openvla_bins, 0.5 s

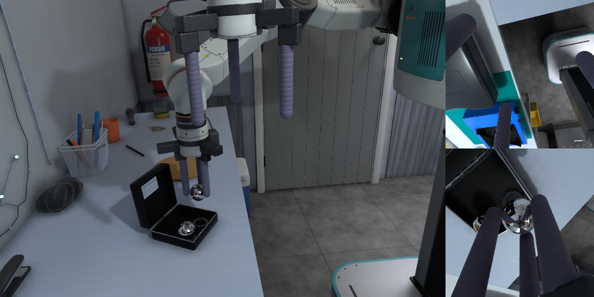R -57 93 761, 6 92 39, 23 -39 89, 38. L 24 -58 458, 7 92 39, -4 -39 92, 116. Camera 465, -7 -92 -39

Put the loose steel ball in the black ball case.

128 134 116 127 128 129 61 128 128 128 128 128 128 255
